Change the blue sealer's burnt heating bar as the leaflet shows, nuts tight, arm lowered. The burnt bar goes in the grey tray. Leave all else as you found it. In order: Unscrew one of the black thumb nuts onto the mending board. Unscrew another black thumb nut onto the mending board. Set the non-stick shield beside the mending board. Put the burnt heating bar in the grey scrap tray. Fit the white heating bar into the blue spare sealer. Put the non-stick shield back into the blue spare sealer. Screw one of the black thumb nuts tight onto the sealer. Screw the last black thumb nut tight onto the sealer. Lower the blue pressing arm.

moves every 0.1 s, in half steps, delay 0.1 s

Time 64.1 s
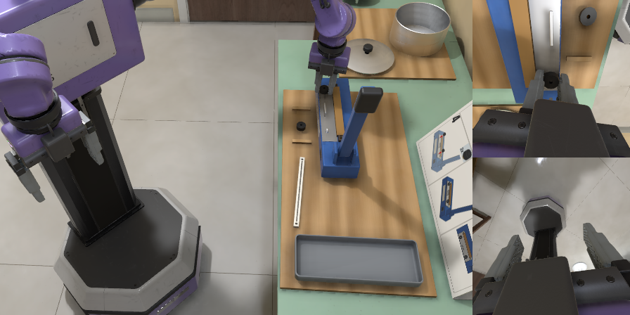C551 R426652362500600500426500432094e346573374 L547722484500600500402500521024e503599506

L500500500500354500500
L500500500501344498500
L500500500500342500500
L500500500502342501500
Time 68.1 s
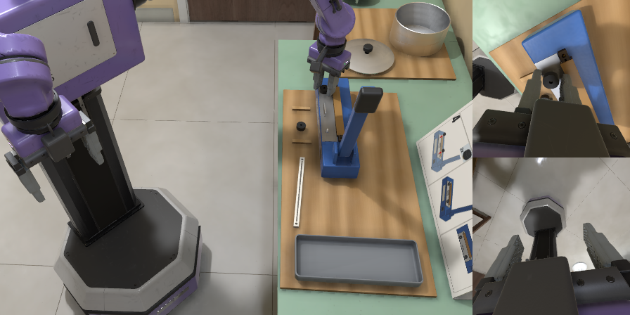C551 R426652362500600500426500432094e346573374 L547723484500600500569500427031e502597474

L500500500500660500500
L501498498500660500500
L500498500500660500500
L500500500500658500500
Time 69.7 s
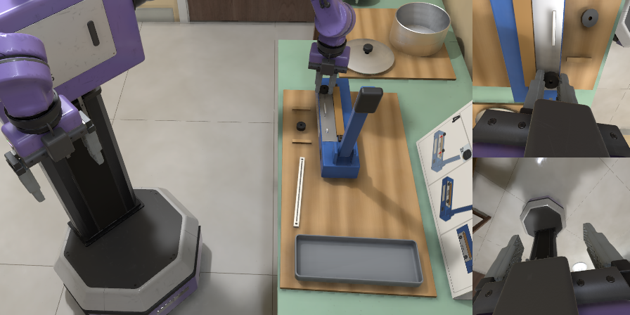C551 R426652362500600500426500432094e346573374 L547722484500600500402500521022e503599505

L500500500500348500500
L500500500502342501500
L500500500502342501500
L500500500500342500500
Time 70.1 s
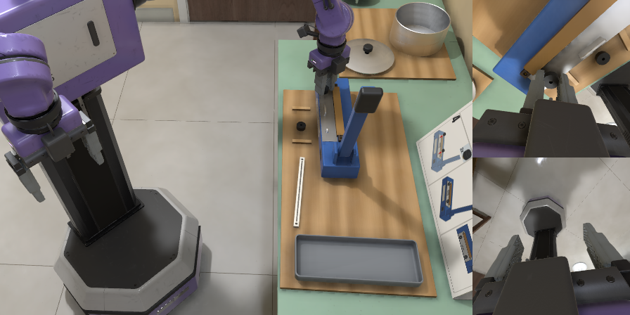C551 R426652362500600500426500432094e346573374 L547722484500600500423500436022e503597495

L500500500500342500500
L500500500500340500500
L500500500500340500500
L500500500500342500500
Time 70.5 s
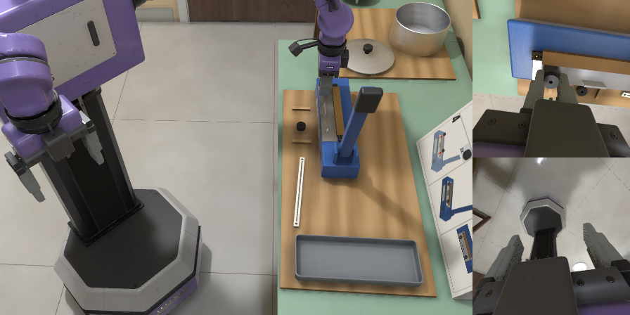C551 R426652362500600500426500432094e346573374 L547722484500600500501500400022e503596484

L500500500500342500500
L500500500500342500500
L500500500500340500500
L500500500500340500500
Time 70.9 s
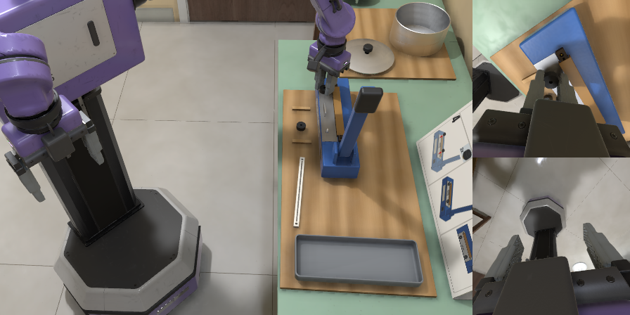C551 R426652362500600500426500432094e346573374 L547722484500600500578500438022e502597475

L500500500502340501500
L500500500502342501500
L500500500502342501500
L500500500500342500500
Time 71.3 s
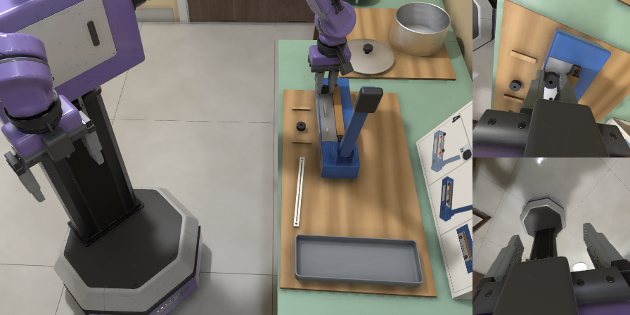C551 R426652362500600500426500432094e346573374 L547722484500600500598500522022e501600465

L500500500500348500500
L500500500500390500500
L500500500500438500500
hold
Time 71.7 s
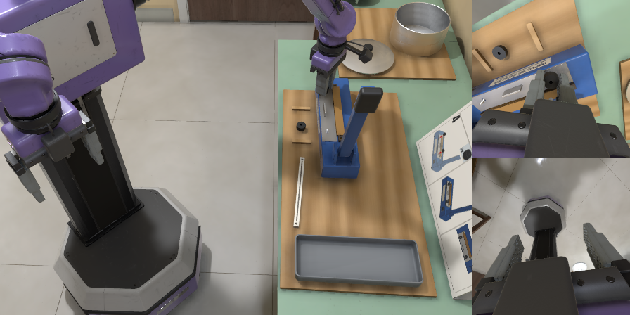C551 R426652362500600500426500432094e346573374 L547722484500600500556500583022e499603459

hold
hold
hold
L500500500500500500510
L500500500500500500508
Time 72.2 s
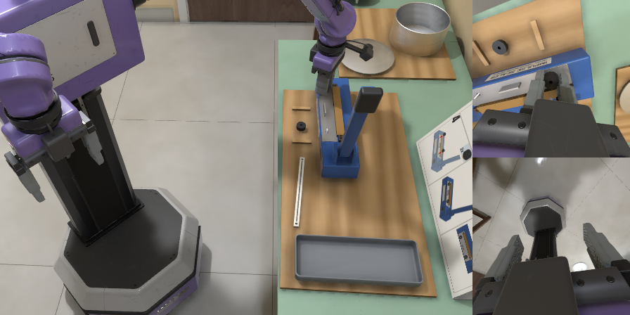C551 R426652362500600500426500432094e346573374 L547722484500600500551500586022e499603458

hold
hold
L500500500500526500500
L500500500500572500500e502494511
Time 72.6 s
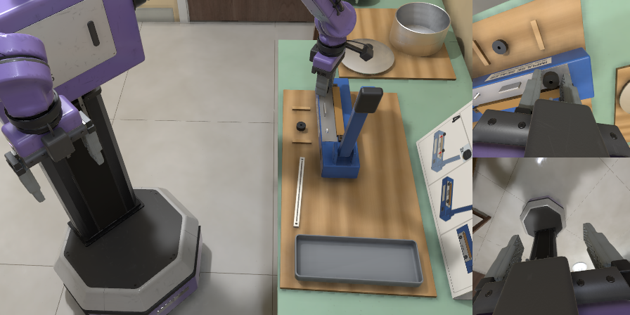C551 R426652362500600500426500432094e346573374 L547722484500600500551500586030e499603458

L500500500500616500500
L500500500500642500500
L501500498500654500500
L500500500500656500500
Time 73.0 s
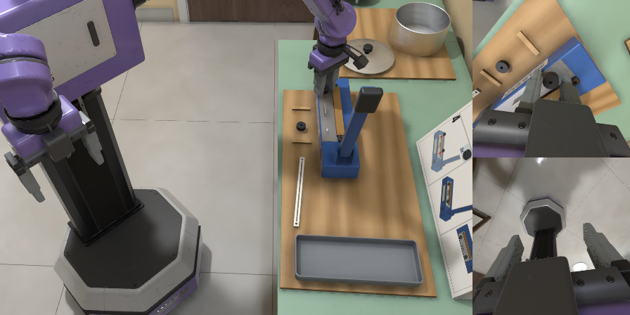C551 R426652362500600500426500432094e346573374 L547722484500600500586500551030e500602461

L500500500500658500500
L500500500500656500500
L498500499500656500500
L500500500500656500500
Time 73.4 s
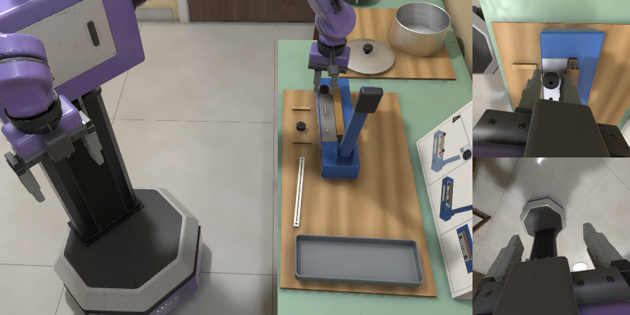C551 R426652362500600500426500432094e346573374 L547722484500600500594500466030e501599470

L500500500500656500500
L500500500500656500500
L500498500500656500500
L501498498500658500500
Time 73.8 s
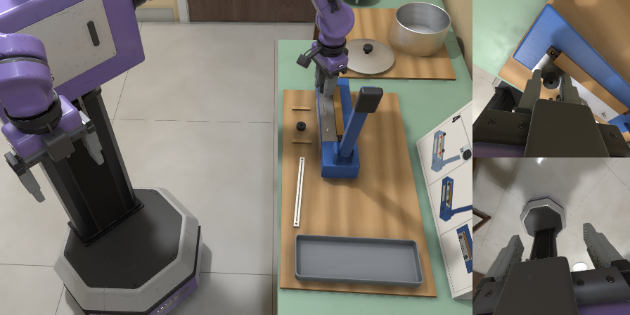C551 R426652362500600500426500432094e346573374 L547723484500600500544500410030e502596479

L500500500500658500500
L500500500500656500500
L500500500500656500500
L500500500500656500500
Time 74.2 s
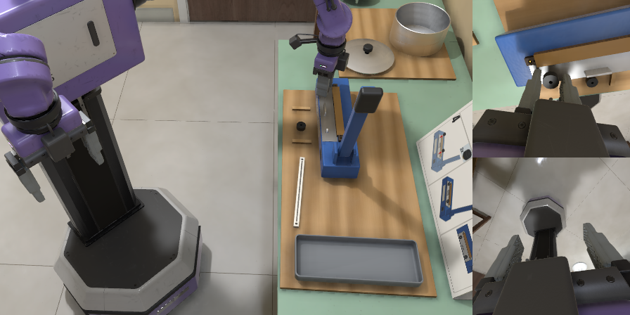C551 R426652362500600500426500432094e346573374 L547722484500600500449500414030e503596490

L501500498500656500500
L500500500500656500500
L500500500501630498469
L500500500501584498500
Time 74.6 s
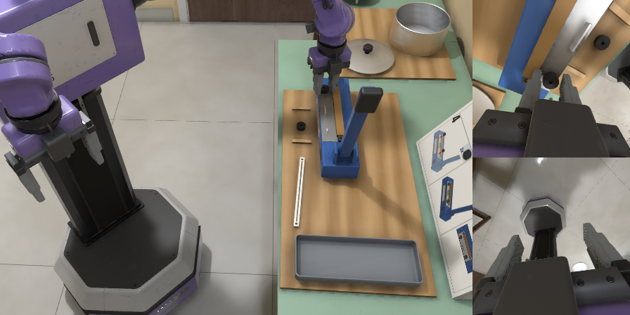C551 R426652362500600500426500432094e346573374 L547722484500600500401500484030e503598500

hold
hold
L500500500500476500500
L500500500500426500500
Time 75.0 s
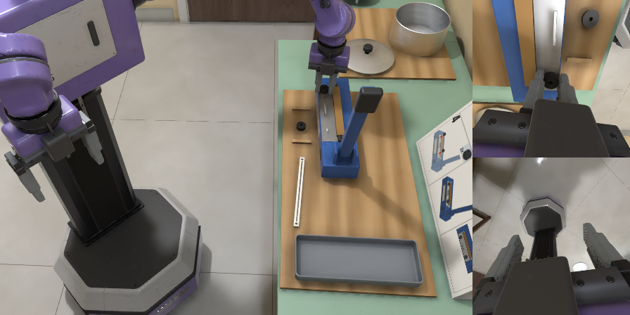C551 R426652362500600500426500432094e346573374 L547722484500600500402500520023e503599505

L500500500500382500500
L500500500500356500500
L500500500502348501500
L500500500502346501500
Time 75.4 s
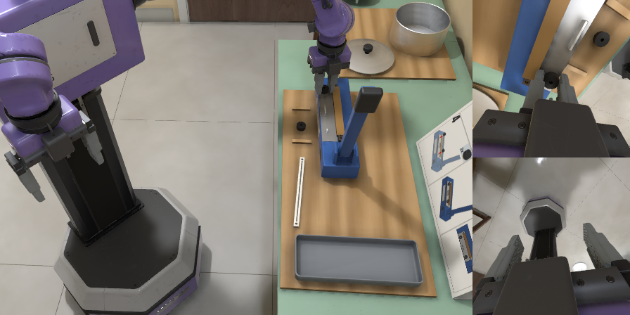C551 R426652362500600500426500432094e346573374 L547722484500600499405500469023e503597498

L500500500502344501500
L500500500500344500500
L500500500500344500500
L500500500500344500500
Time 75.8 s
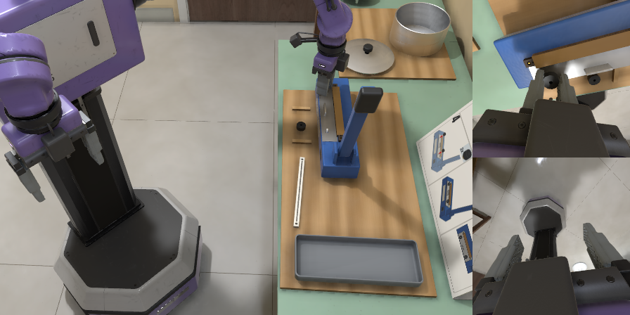C551 R426652362500600500426500432094e346573374 L547722484500600500462500407023e503596487

L500500500500344500500
L500500500500344500500
L500500500500344500500
L500500500500344500500
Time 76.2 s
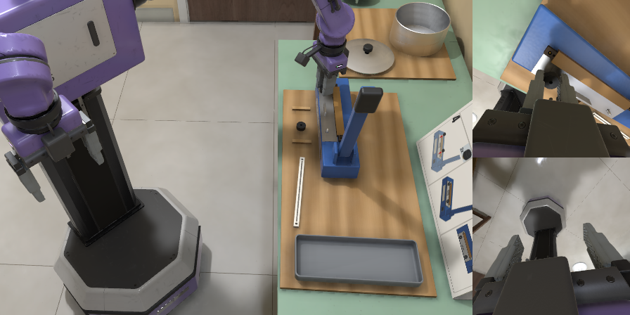C551 R426652362500600500426500432094e346573374 L547722484500600500547500412023e502597477

L500500500500344500500
L500500500500344500500
L500500500500342500500
L500500500500342500500
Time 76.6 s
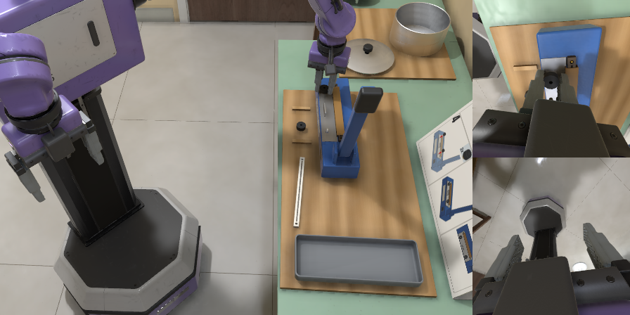C551 R426652362500600500426500432094e346573374 L547722484500600500598500479023e501599468

L500500500502344501500
L500500500502344501500
L500498500500370500500
L500496500500416500500
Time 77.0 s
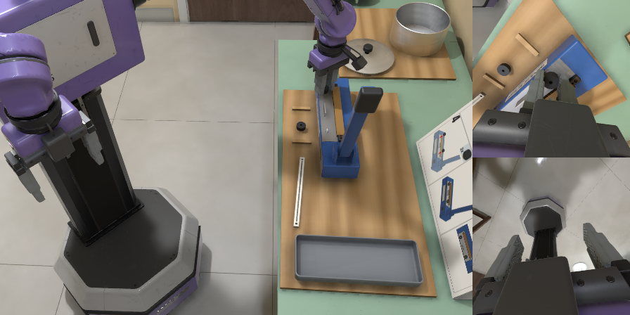C551 R426652362500600500426500432094e346573374 L547722484500600500578500562023e500602460

L500496500500460500500
L500496500
hold
hold
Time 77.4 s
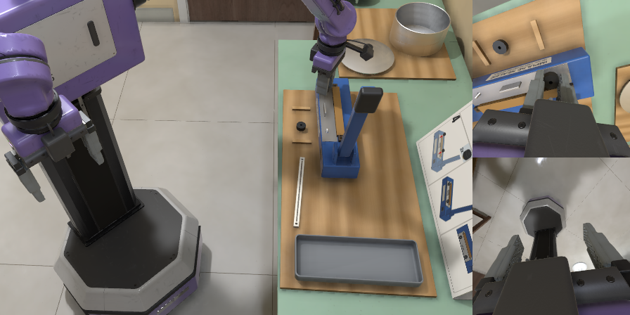C551 R426652362500600500426500432094e346573374 L547722484500600500551500586023e499603458

hold
L500492500
L500482500
L500470500e484484490
L500460500500504500500
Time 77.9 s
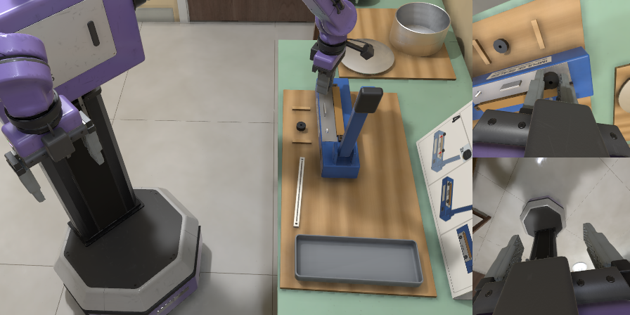C551 R426652362500600500426500432094e346573374 L547721484500600500550500586023e498603458

L511454499500526500500
L524452498500554500500
L545456498500586500500
L560464497500606500500
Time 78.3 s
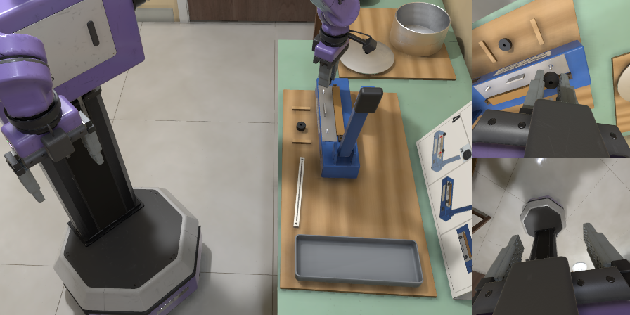C551 R426652362500600500426500432094e346573374 L548714484500600500560500580023e496599458

L570480499500618500500
L575494496500622500500e533522539
L575512496500622500500e540534539
L573528497500622500500e545546541
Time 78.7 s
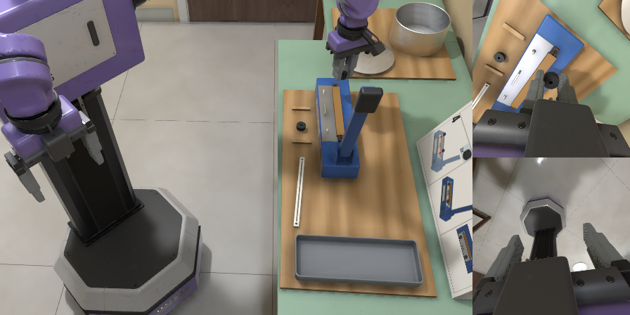C551 R426652362500600500426500432094e346573374 L559710484500600500595500530023e499599463

L566548497498622499500e548556544
L559564499499622497500e548564544
L551582500499618497500
L540592499499612497500
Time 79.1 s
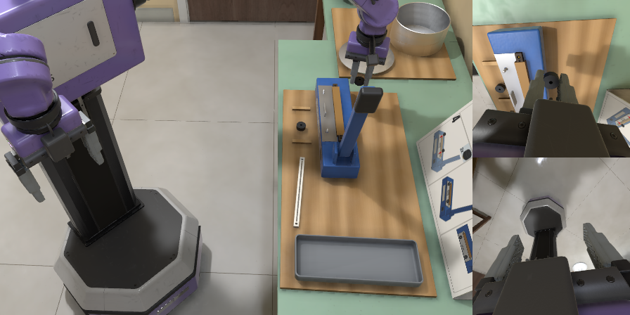C551 R426652362500600500426500432094e346573374 L570716483499600500593501462023e507608470

L530592500499598497500
L520586498499578497500
L511568499501550498500
L503550499
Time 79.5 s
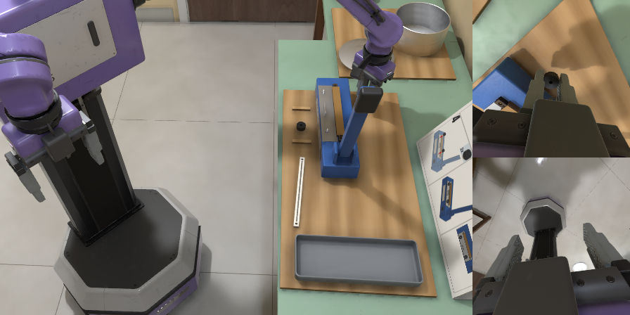C551 R426652362500600500426500432094e346573374 L576730483500600500557500418023e513620476

L501530498500510500500
L498516499
L498508499
hold
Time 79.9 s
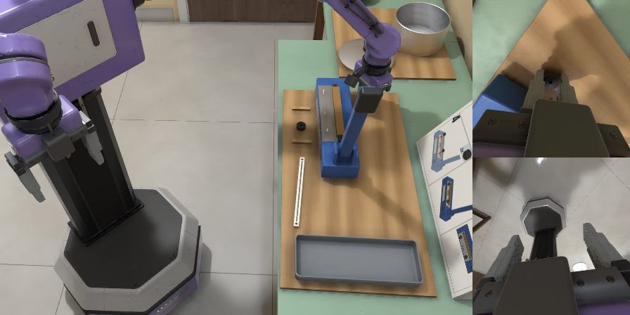C551 R426652362500600500426500432094e346573374 L576737483500600500547500412023e514626477

hold
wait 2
L500500500500500500510
hold
hold
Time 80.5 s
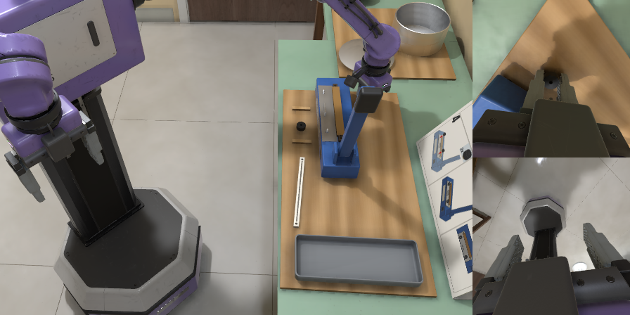C551 R426652362500600500426500432094e346573374 L576737483500600500548500412023e514626477

hold
L500498500
L500488500
L498474499500504500500
L492454497500528500500
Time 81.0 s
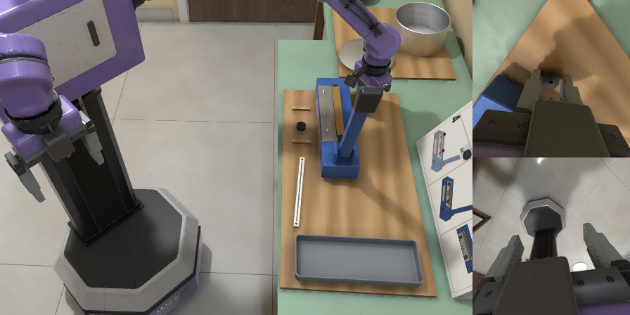C551 R426652362500600500426500432094e346573374 L576737483500600500547500412033e514626477

L485438495500556500487
L472428490500588500500
L460426486500610500500
L449434483500624500500
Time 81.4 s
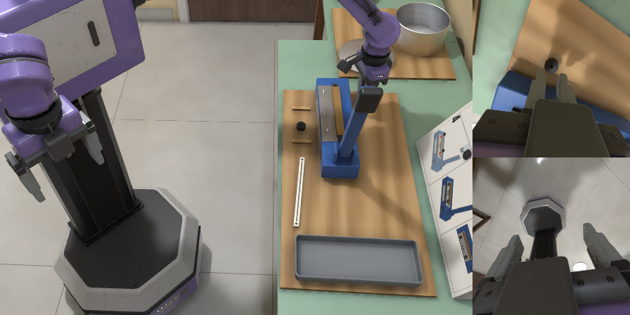C551 R426652362500600500426500432094e346573374 L573727482500600500517500401020e512617478

L441444480500632500500
L434454477502634501500
L431464474501636503500
L427472473501634503500
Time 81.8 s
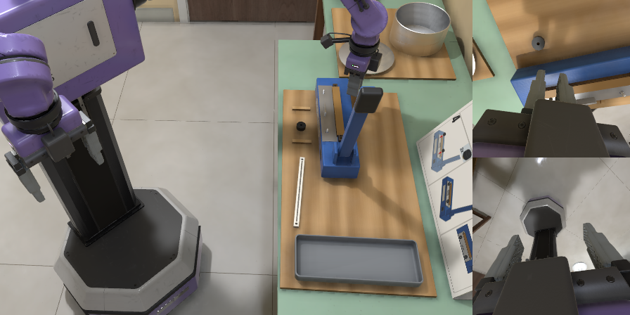C551 R426652362500600500426500432094e346573374 L564718479501600500448500415020e507603483

L425478472499632502500
L426484475500624500500
L434490477500610500500
L447494482500584500500
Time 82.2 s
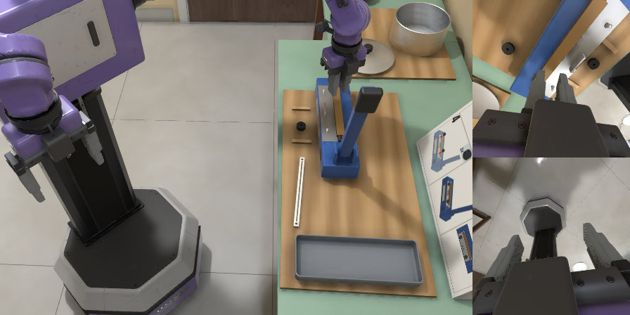C551 R426652362500600500426500432094e346573374 L552715475501600500404500471020e502595489

L463496485499560502500
L478498490499534502500
hold
hold
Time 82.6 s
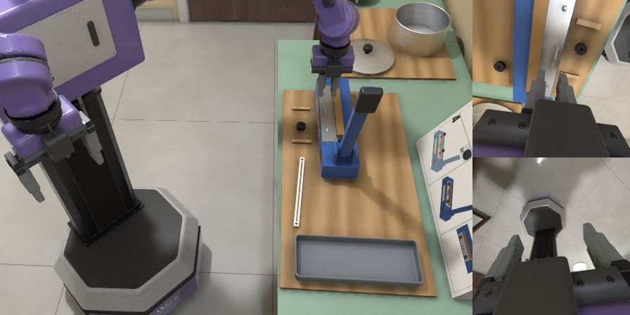C551 R426652362500600500426500432094e346573374 L546714472500600500400500504020e500592493

hold
hold
L499510489
L499522478
L498532470
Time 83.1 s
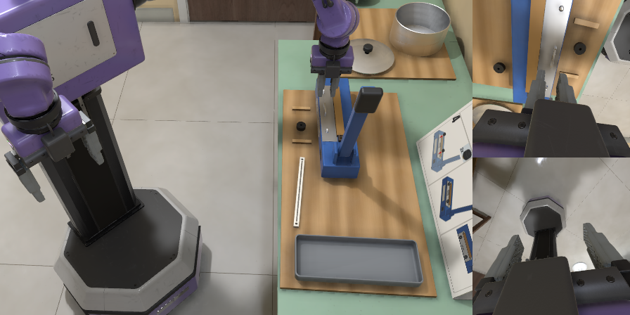C551 R426652362500600500426500432094e346573374 L546714472500600499400500505020e500592493

L498538468
L500538477
L498536487
L499528496
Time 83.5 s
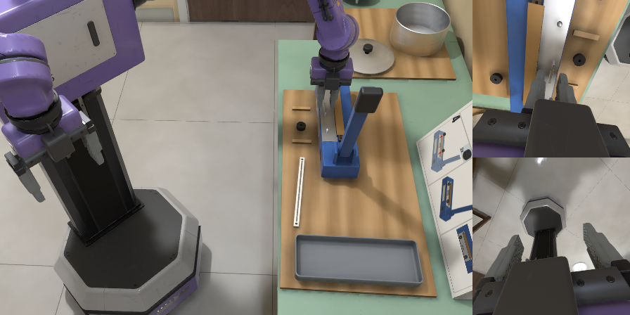C551 R426652362500600500426500432094e346573374 L546719468500600500400500505020e503596489

L500522500
L500514500
L500508500501500498480
hold
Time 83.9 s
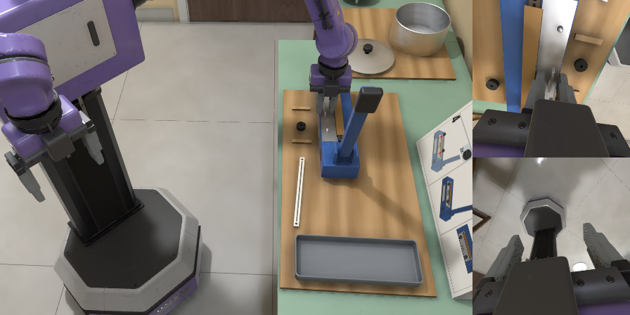C551 R426652362500600500426500432094e346573374 L546724467500600500400500505020e505599487

hold
hold
hold
L499494502
L499488502
